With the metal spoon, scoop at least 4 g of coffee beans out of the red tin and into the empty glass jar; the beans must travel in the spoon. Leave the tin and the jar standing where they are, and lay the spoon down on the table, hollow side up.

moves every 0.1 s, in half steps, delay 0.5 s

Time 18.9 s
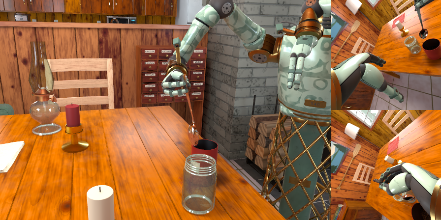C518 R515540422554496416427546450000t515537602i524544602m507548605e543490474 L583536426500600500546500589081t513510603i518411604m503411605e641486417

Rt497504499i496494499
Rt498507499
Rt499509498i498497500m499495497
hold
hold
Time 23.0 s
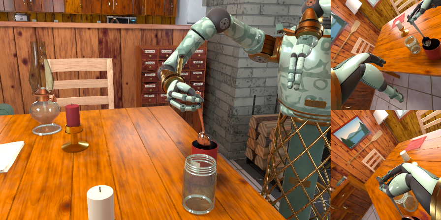C518 R522549414578514439437519425000t513534602i519543605m502541602e540501468 L583536426500600500546500589081t513510603i518411604m503411605e642486417

R501520503504508497500
R498522499507506495500
R497520498508508493500
R497520498508508493500
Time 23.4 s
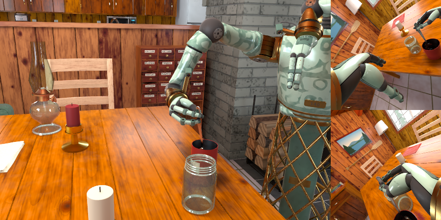C518 R523559418570512430429506430000t513534602i519544605m502541602e536508470 L583536427500600500546500589081t513510603i518411604m503411605e642486417

R497520501511510492500
R498518503513512489500i498500499m501500498
R500518504514514487500i498502499m501500497
R500518504515514485500i498502499
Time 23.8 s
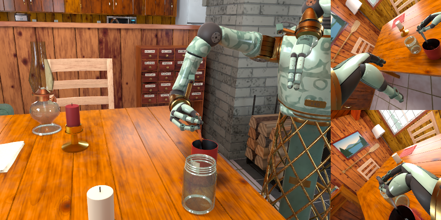C518 R523563419566512426425507434000t514534602i520544605m502541602e535511470 L583536426500600500546500589081t513510603i518411604m503411605e642486417

R501516507515514485500i497497498m502494495
R502512508512512486500i498491497m502489494
R503508506511510488500i499490497m502490495
R503504504508508490500
